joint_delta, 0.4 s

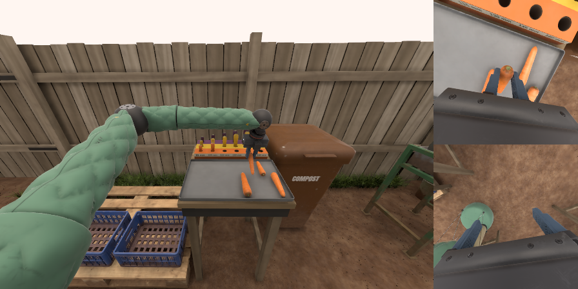R joints 34 126 -26 124 122 -85 14, 426 -606 294, 0 0 -100, 0 -100 0, 110. L joints 99 24 -95 98 -95 90 -89, 796 -20 110, 20 11 -97, 29 -96 -5, 25. Torso joints 511. Base. Head 12 27. Camera 148 14 500, 87 19 -46, 21 -98 -1

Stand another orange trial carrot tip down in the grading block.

L542538461529357488525496 B500500500
